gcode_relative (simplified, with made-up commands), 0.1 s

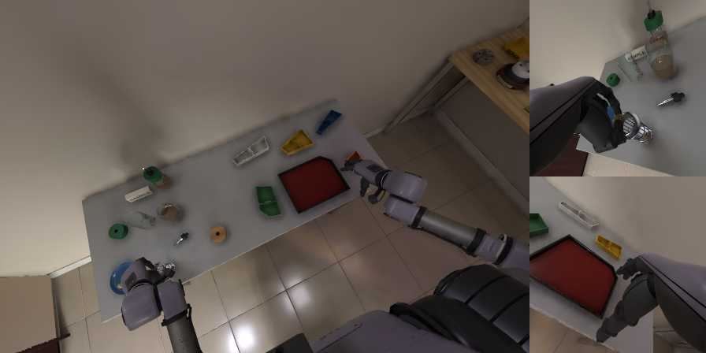R 316 -443 148, 0 0 -100, 100 0 0, 96, tips 15 -12 123, 26 105 124, 5 106 125, -16 106 122, -40 102 103. L 338 328 121, 1 1 -100, -86 -50 -1, 1, tips 15 -33 108, 22 -55 110, 5 -44 65, -12 -42 57, -28 -40 53. Base. Camera 211 -24 895, 33 -15 -93, -43 -90 0

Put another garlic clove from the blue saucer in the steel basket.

T2 G91 G1 X0.0 Y0.0 Z0.0 A0.0 B0.0 C0.0 S0.0
